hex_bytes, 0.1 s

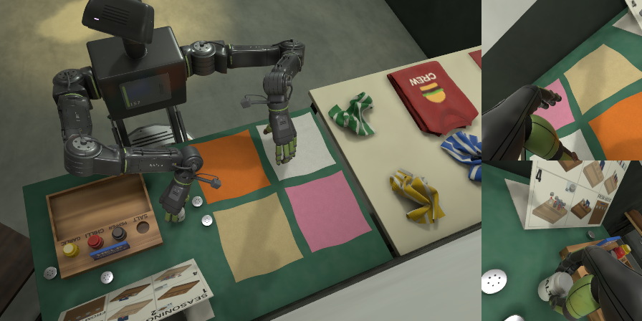R -79 1157 369, 0 100 0, -47 0 -88, 32, tips 15 24 124, 24 72 125, 6 71 125, -9 41 57, -21 41 51. L 221 1010 555, 0 100 0, -38 0 93, 96, tips 15 12 123, 21 -106 124, 4 -106 125, -13 -107 122, -28 -104 102. Base. Camera 1216, 10 89 44, 99 -11 0

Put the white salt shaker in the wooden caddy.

7FE80575F8007FD80DD218008008008008008008008008007F38117F6800800800800800800800800800000800800800800800800800800800800800800800800800800800800
